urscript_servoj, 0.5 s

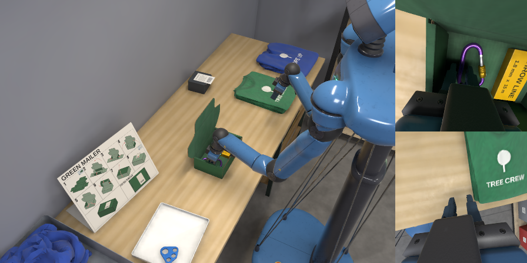R joints 29 -5 129 0 -102 -29, 403 -395 964, 32 -18 -93, -3 -98 18, 26. L joints -18 14 77 -3 -83 18, 541 82 801, 16 0 -99, 1 -100 0, 23. Torso joints 727. Base. Camera 36 1213 2230, 33 -64 -70, -88 -47 1
servoj([0.5063, -0.0907, 2.2494, -0.0006, -1.7883, -0.5083]) # right
rq_move(185) # right
servoj([-0.3067, 0.2512, 1.3504, -0.0527, -1.4441, 0.3208]) # left
rq_move(193) # left
set_torso([0.727])
set_base([0.000, 0.000, 0.0000])

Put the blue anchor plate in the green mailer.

servoj([0.5051, -0.0907, 2.2499, -0.0013, -1.7886, -0.5075]) # right
servoj([-0.2797, 0.2465, 1.6407, -0.0478, -1.7236, 0.2791]) # left
rq_move(84) # left
